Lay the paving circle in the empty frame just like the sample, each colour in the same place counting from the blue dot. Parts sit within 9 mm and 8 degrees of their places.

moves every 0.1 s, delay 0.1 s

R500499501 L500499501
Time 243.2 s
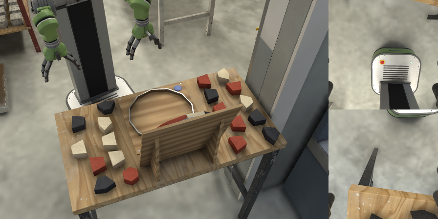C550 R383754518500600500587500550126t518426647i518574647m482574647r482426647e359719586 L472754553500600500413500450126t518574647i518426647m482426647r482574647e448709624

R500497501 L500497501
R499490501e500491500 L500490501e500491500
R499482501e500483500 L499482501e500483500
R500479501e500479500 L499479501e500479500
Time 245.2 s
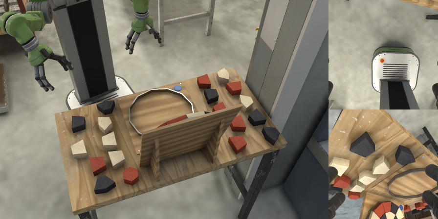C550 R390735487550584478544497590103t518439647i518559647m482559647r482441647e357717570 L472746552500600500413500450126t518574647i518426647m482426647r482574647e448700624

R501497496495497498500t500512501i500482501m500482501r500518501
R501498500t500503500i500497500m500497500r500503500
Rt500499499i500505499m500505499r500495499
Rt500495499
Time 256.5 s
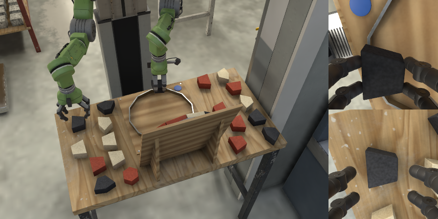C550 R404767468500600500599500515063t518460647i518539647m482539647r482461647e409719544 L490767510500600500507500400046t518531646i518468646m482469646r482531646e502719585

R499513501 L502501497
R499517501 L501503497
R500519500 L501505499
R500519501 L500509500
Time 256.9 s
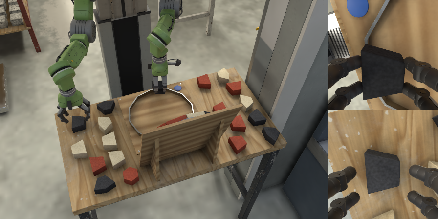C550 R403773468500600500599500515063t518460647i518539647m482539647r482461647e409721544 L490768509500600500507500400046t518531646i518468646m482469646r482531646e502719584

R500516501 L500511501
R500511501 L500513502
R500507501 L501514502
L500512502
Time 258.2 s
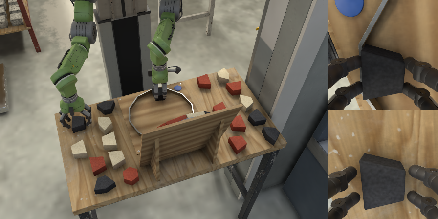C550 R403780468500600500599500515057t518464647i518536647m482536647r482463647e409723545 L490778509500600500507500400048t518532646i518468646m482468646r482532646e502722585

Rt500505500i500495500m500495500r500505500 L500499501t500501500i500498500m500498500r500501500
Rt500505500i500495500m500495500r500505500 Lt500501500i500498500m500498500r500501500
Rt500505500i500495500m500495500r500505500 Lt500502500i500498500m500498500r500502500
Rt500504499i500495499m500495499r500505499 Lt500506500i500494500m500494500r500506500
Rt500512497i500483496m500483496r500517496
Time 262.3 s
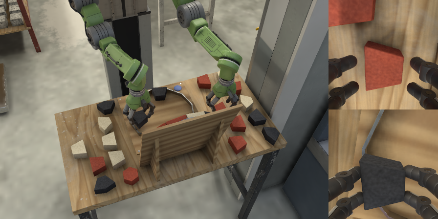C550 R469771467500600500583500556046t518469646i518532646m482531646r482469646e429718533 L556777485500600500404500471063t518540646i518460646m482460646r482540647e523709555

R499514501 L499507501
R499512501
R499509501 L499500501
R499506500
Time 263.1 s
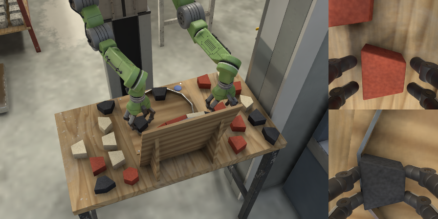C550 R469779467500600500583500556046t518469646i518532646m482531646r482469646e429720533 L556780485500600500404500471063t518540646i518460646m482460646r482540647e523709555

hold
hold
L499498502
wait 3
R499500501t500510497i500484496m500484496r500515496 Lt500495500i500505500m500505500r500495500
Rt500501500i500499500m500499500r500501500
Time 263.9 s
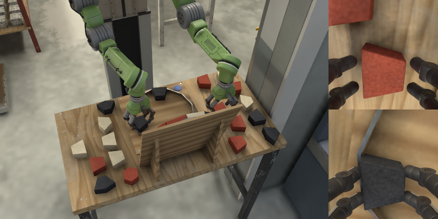C550 R469779467500600500583500556047t518469646i518532646m482532646r482469646e429720533 L556780485500600500404500471062t518539646i518461646m482461646r482539647e523709555

Rt500499500i500501500m500501500r500499500 Lt500495500i500505500m500505500r500495500
Rt500499500i500502500m500502500r500499500 Lt500495500i500505500m500505500r500495500
Rt500498500i500502500m500502500r500499500 Lt500495500i500505500m500505500r500495500
Rt500498500i500502500m500502500r500498500 Lt500495500i500505500m500505500r500495500
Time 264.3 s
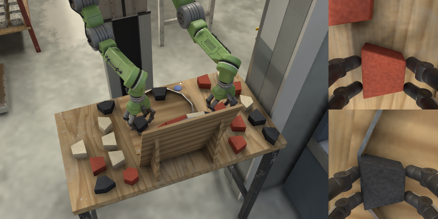C550 R469779467500600500583500556052t518466646i518534646m482534646r482466646e429720533 L556780485500600500404500471050t518533647i518467647m482467647r482533647e523709555

Rt500494500i500506500m500506500r500493500 Lt500497499i500505499m500505499r500495499
Ri500505500m500505500r500494500 Lt500489497i500517496m500517496r500484496
Lt500481495i500528492m500528492r500473492
Lt500479494i500531490m500531490r500469490
R500495501 L499495501t500479494r500470490
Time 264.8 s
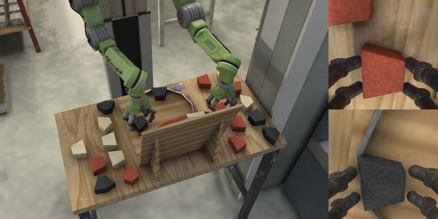C550 R469779467500600500583500556062t518461646i518539646m482539646r482461646e429720533 L556780485500600500404500471047t518531646i518469646m482469646r482532646e523709555

R500488500 L499487501m500529490
R497483499 L499480501
R493480497500501500500 L499477501500499500500
R484481492500505500500 L490477503500494500500
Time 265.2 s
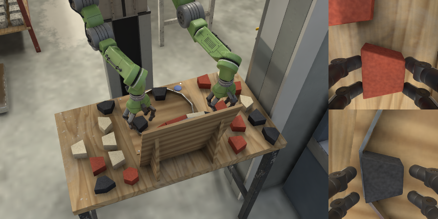C550 R469774466500600499583500556063t518461646i518539646m482539646r482460646e428718533 L556775485500600500404500471046t518531646i518469646m482469646r482531646e523708556

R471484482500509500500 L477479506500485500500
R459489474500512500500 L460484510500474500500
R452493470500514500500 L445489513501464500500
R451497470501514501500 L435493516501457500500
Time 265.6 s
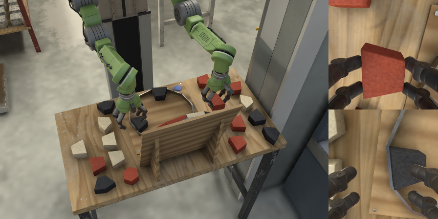C550 R456768457501600499590500544063t518461646i518539646m482539646r482460646e424716528 L544767488500600499416500445046t518531646i518469646m482469646r482531646e515710562

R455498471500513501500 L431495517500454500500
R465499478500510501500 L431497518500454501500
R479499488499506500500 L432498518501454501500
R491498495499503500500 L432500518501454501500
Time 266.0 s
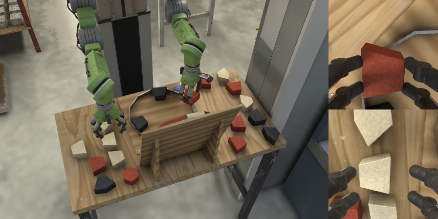C550 R439768446500600501596500528063t518461646i518539646m482539646r482460646e420714521 L515766495501600499468499405039t518528646i518472646m482469646r482532646e506715572

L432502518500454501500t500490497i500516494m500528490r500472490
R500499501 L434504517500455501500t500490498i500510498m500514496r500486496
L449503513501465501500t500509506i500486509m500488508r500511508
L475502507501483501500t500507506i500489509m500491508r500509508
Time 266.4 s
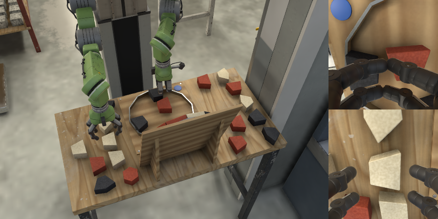C550 R437768446500600500596500526063t518461646i518539646m482539646r482460646e420714521 L488766502501600499531499405000t518509641i518497638m482494640r482506640e500719577

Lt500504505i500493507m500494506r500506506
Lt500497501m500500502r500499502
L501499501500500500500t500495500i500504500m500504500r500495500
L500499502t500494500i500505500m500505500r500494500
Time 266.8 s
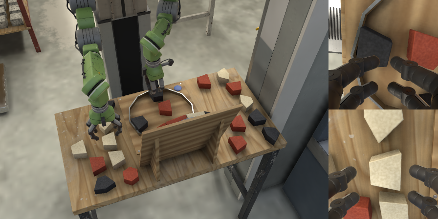C550 R437768446500600500596500527063t518461646i518539646m482539646r482460646e420714521 L484767503501600500539500408009t518514647i518489647m482487647r482512647e500720577

Lt500495500i500505500m500505500r500495500
Lt500497500i500502500m500502500r500498500
Lt500507500i500491500m500493500r500509500
Lt500514500i500484500m500486500r500515500
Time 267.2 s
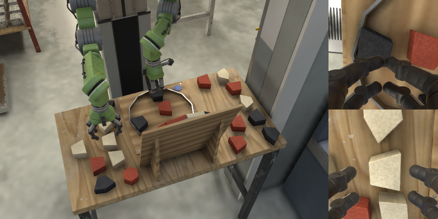C550 R437768446500600500596500527063t518461646i518539646m482539646r482460646e420714521 L484767503501600500540500408000t518509647i518493647m482491647r482508647e500720577

L501500502500502500500t500518500i500480500m500482500r500519500
L502499504500503500500t500518500i500480500m500481500r500519500
L502499506500504500500t500518500i500481500m500481500r500519500
L502499506500505500500i500486500m500486500r500514500
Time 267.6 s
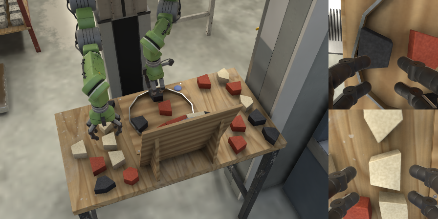C550 R437768446500600500596500527063t518461646i518539646m482539646r482460646e420714521 L485766503501600500537500407043t518530647i518471647m482472647r482528647e500719578

L502499506500505501500
L503499506500505501500
L503499506500505500500
L502498506500505500500
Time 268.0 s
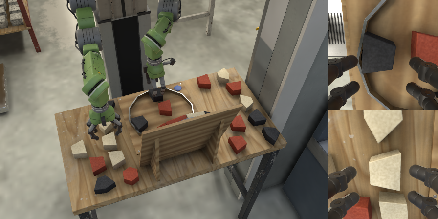C550 R437768446500600500596500527063t518461646i518539646m482539646r482460646e420714521 L486766506500600500530500405062t518539647i518461647m482461647r482539647e501719580

L502499506500504500500
L502500506500504500500
L501499504500503500500
L501499503500502500500
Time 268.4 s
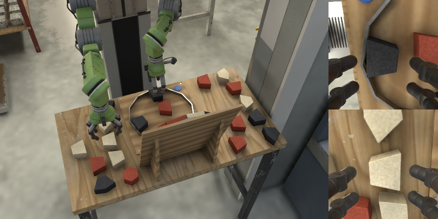C550 R437768446500600500596500527063t518461646i518539646m482539646r482460646e420714521 L486766508500600500524500403063t518539647i518460647m482461647r482539647e501719582

hold
hold
L500500501
L500505501
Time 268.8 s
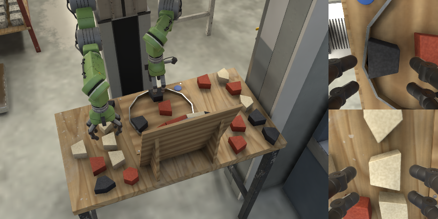C550 R437768446500600500596500527063t518461646i518539646m482539646r482460646e420714521 L487766508500600500523500403063t518539647i518460647m482461647r482539647e501719582

L500512501
L500517501
L501519501499500501500
L501518501
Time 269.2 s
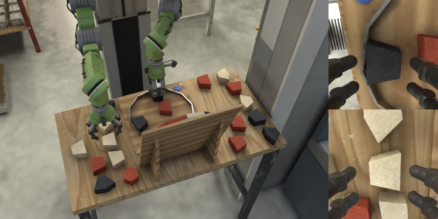C550 R437768446500600500596500527063t518461646i518539646m482539646r482460646e420714521 L487773508500600500523500403063t518539647i518460647m482461647r482539647e502722583

L500516501
L500512501
L500507501
hold
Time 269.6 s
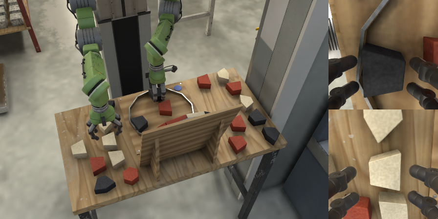C550 R437768446500600500596500527063t518461646i518539646m482539646r482460646e420714521 L487778508499600500523500403063t518539647i518460647m482461647r482539647e502723583

L500501501
L500500501
hold
Lt500497500i500503500m500503500r500497500
Lt500495500i500505500m500505500r500495500
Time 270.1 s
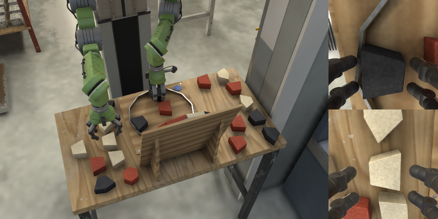C550 R437768446500600500596500527063t518461646i518539646m482539646r482460646e420714521 L487779508499600500523500403063t518539647i518460647m482461647r482539647e502723583

Lt500495500
Lt500495500i500505500m500505500r500495500
Lt500495500i500505500m500505500r500495500
Lt500495500i500505500m500505500r500495500
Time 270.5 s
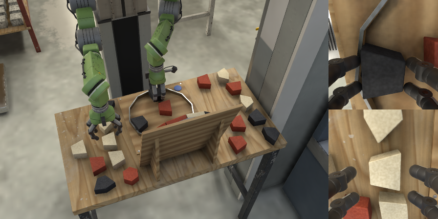C550 R437768446500600500596500527063t518461646i518539646m482539646r482460646e420714521 L487779508499600500523500403052t518533647i518466647m482466647r482534647e502723583

Lt500499500i500501500m500501500r500499500
Lt500491497i500512497m500512497r500488497
Lt500483495i500524493m500524493r500477493
Lt500477493i500532489m500532489r500469489
L500498501i500531490m500531490
L500492501r500470490
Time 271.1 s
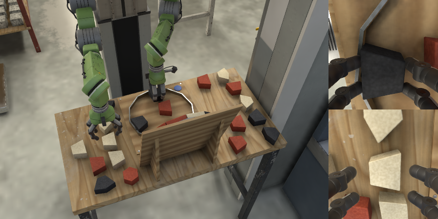C550 R437768446500600500596500527063t518461646i518539646m482539646r482460646e420714521 L487779508499600500523500403046t518531646i518468646m482468646r482531646e502723584

L500486501
L501481501i500530490m500530490
L501480501500502500500
L504481503500506500500
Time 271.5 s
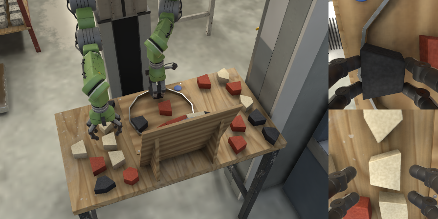C550 R437768446500600500596500527063t518461646i518539646m482539646r482460646e420714521 L487772508499600500522500402046t518531646i518468646m482468646r482531646e502722583

L507484504500510499500
L507489504500510499500
L506494504501508500500
hold
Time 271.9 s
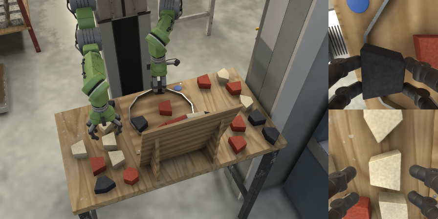C550 R437768446500600500596500527063t518461646i518539646m482539646r482460646e420714521 L489767509500600500508500400046t518531646i518468646m482468646r482531646e502720584

L501499501500502500500
hold
hold
L500500501
L500501501
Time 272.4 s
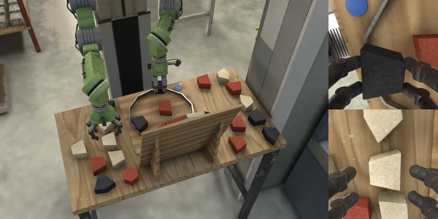C550 R437768446500600500596500527063t518461646i518539646m482539646r482460646e420714521 L490768509500600500507500400046t518531646i518468646m482468646r482531646e502720584

L500503501
L500505500
L500508501
L500511501
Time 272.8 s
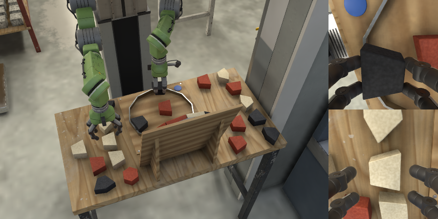C550 R437768446500600500596500527063t518461646i518539646m482539646r482460646e420714521 L490770509500600500507500400046t518531646i518468646m482468646r482531646e502721584

L500512501
L500513501
L500512502
L500510502
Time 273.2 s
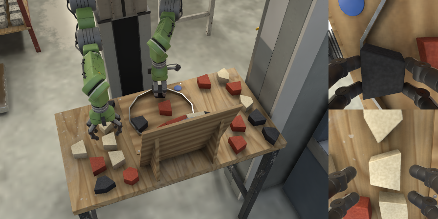C550 R437768446500600500596500527063t518461646i518539646m482539646r482460646e420714521 L490776509500600500507500400046t518531646i518468646m482468646r482531646e502722585

L500506502
L499503502
hold
L500499501
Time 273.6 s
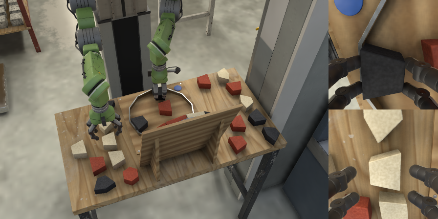C550 R437768446500600500596500527063t518461646i518539646m482539646r482460646e420714521 L489779509500600500507500400046t518531646i518468646m482468646r482531646e502723585

hold
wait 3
L501499501
hold
hold
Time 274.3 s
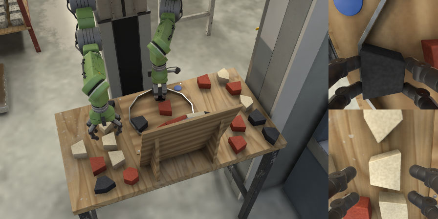C550 R437768446500600500596500527063t518461646i518539646m482539646r482460646e420714521 L490779509500600500507500400047t518531646i518468646m482468646r482531646e502723585

hold
L500500501t500489497i500516496m500516496r500485496
Lt500499500i500501500m500501500r500499500
Lt500501500i500499500m500499500r500501500
Lt500501500i500499500m500499500r500501500
Lt500502500i500498500m500498500r500501500
Lt500502500i500498500m500498500r500502500
Lt500507500i500493500m500493500r500507500
Lt500506500i500495500m500495500r500506500
Lt500504500
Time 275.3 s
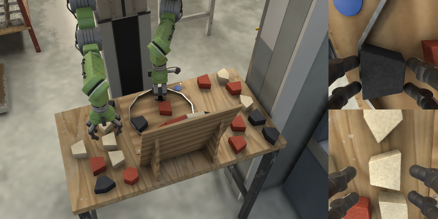C550 R437768446500600500596500527063t518461646i518539646m482539646r482460646e420714521 L490779509500600500507500400061t518539647i518461646m482461646r482538646e502723585

hold
L500499501
hold
L500495501
L501489501
L501484500500502500500
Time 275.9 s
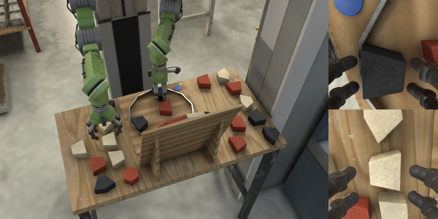C550 R437768446500600500596500527063t518461646i518539646m482539646r482460646e420714521 L490777509500600500507500400063t518540647i518461646m482461646r482539646e502723585

L501480499500506500500
L502481494500515500500
L504484486500529500500
L505488480500541500500
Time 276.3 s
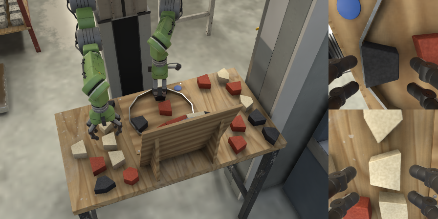C550 R437768446500600500596500527063t518461646i518539646m482539646r482460646e420714521 L491770507500600500491500400063t518540647i518461646m482461646r482540646e502719581

L506492477500547500500
L507494476500550500500
L507496476499551500500
L507497477499550500500
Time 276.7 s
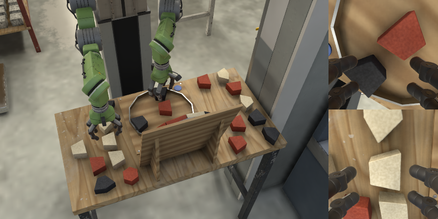C550 R437768446500600500596500527063t518461646i518539646m482539646r482460646e420714521 L493767497500600501429500429063t518540647i518461646m482461646r482540646e502714571

L506497479499546500500
L505497484499536500500
L503498491499522500500
L501499496499510500500
